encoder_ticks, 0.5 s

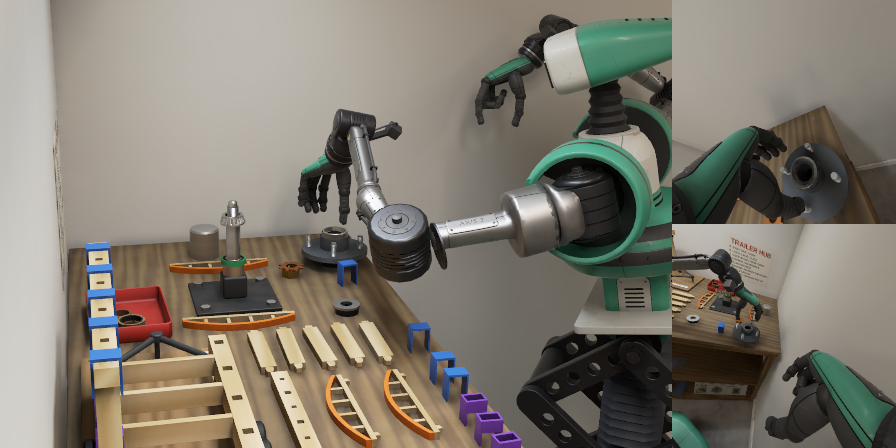R joints 82 110 -29 134 125 -75 26, 328 -262 1126, -6 25 -97, 97 25 1, 36, tips 15 11 125, 15 82 126, 7 44 74, -10 40 66, -22 39 59. L joints 84 33 -60 98 65 -78 23, 574 33 971, -2 -2 -100, -82 57 0, 68, tips 15 -6 125, 21 -89 126, 4 -89 125, -13 -91 122, -28 -92 108. Torso joints 192. Base. Camera -154 1719 1541, 37 -88 -31, -92 -40 2
2984,3294,1717,3569,3471,1195,2345,36,15,11,125,15,82,126,7,44,74,-10,40,66,-22,39,59,3008,2419,1370,3160,2786,1163,2314,68,15,-6,125,21,-89,126,4,-89,125,-13,-91,122,-28,-92,108,192,0,0,2048

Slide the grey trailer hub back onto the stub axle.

2984,3295,1716,3569,3471,1195,2345,37,15,11,125,15,82,126,7,44,74,-10,40,66,-21,39,59,3010,2403,1360,3155,2789,1168,2282,72,15,-3,124,21,-91,126,4,-90,125,-13,-90,122,-28,-93,108,192,0,0,2048
